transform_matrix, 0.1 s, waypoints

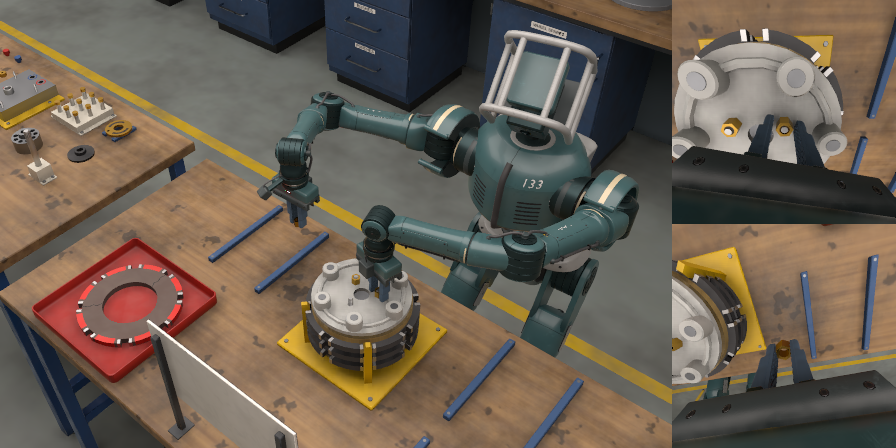R 428 -385 232, 0 0 -100, 3 -100 0, 18. L 450 -115 180, 1 1 -100, 25 97 2, 29. Base. Camera 1388 624 1490, -54 -50 -68, -66 75 -3
right matrix: 1.000 0.026 -0.002 0.428 0.026 -1.000 0.002 -0.385 -0.002 -0.002 -1.000 0.232; gripper: 0.018
left matrix: -0.967 0.254 0.008 0.450 0.254 0.967 0.014 -0.115 -0.004 0.016 -1.000 0.180; gripper: 0.029
base: 0.000 0.000 0.000

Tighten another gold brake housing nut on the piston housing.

right matrix: 1.000 0.026 -0.002 0.429 0.026 -1.000 0.002 -0.384 -0.002 -0.002 -1.000 0.232; gripper: 0.001
left matrix: -0.887 -0.461 0.010 0.450 -0.461 0.887 0.014 -0.116 -0.015 0.008 -1.000 0.180
